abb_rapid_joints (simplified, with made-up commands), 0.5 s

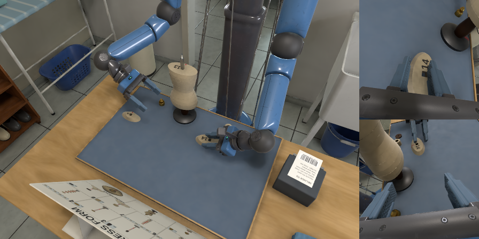R joints 22 3 82 53 -105 74, 423 -164 129, 0 83 -55, 100 0 -1, 89. L joints 8 9 60 52 -85 81, 442 89 41, -4 -80 -60, -97 -11 20, 33. Torso joints 835. Base. Camera 930 278 821, -53 -33 -78, -48 88 -5
T_ROB_R: MoveAbsJ [21.5,2.9,81.8,53.4,-104.6,73.6], v10, fine, tool0;
T_ROB_R: g_MoveTo 89.1;
T_ROB_L: MoveAbsJ [8.0,8.7,59.7,52.2,-85.4,81.2], v10, fine, tool0;
T_ROB_L: g_MoveTo 33.1;
Set_torso [835.3];
Set_base [0.0,0.0,0.0];

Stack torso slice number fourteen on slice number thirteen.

T_ROB_R: MoveAbsJ [21.5,2.9,81.7,53.4,-104.6,73.6], v10, fine, tool0;
T_ROB_L: MoveAbsJ [8.0,6.8,61.2,53.0,-80.6,74.8], v20, fine, tool0;
T_ROB_L: g_MoveTo 27.6;
Set_base [0.0,0.2,0.0];
